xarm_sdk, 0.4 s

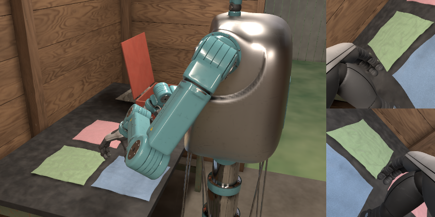R 393 -94 953, 0 0 -100, 100 8 0, 66, tips 15 7 125, 21 88 125, 4 88 125. L 394 101 954, 0 1 -100, -100 8 0, 69, tips 15 -4 124, 21 -88 125, 4 -88 125. Base. Camera -126 1063 1618, 30 -87 -39, -94 -34 1
right.set_servo_cartesian([393.4, -94.4, 953.1, -179.8, -0.1, 94.6])
right.set_gripper_position(586)
right.move_thumb(15.4, 6.6, 124.7)
right.move_index(21.3, 87.7, 125.5)
right.move_middle(4.3, 87.9, 125.4)
left.set_servo_cartesian([394.5, 101.2, 954.0, 179.8, 0.4, -94.7])
left.set_gripper_position(609)
left.move_thumb(15.2, -4.2, 124.2)
left.move_index(21.3, -88.4, 125.2)
left.move_middle(4.3, -87.6, 125.1)
base.move(0.0, 0.0, 0.0)

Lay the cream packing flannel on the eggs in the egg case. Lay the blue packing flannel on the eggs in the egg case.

right.set_servo_cartesian([384.1, -101.1, 888.0, -180.3, -0.2, 94.1])
right.set_gripper_position(552)
right.move_thumb(15.4, 8.0, 124.3)
right.move_index(21.3, 83.8, 125.5)
right.move_middle(4.3, 85.2, 125.4)
left.set_servo_cartesian([385.4, 96.8, 887.1, 180.4, 0.1, -94.4])
left.set_gripper_position(528)
left.move_thumb(15.2, -9.1, 124.3)
left.move_index(21.3, -84.2, 125.2)
left.move_middle(4.3, -86.2, 125.1)
